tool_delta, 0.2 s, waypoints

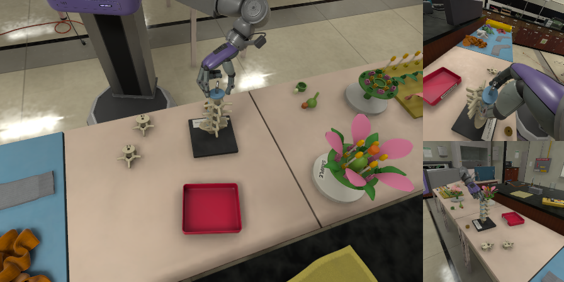R 44 532 490, 7 91 -40, -98 0 -18, 47, tips 15 13 122, 24 75 123, 6 75 123, -9 31 79, -18 32 70. Base. Camera 1551, 5 86 51, 100 -6 0

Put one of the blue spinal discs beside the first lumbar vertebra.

R500499500500500500482t500511498i500498499m500492498r500499496l501499496 B500500500
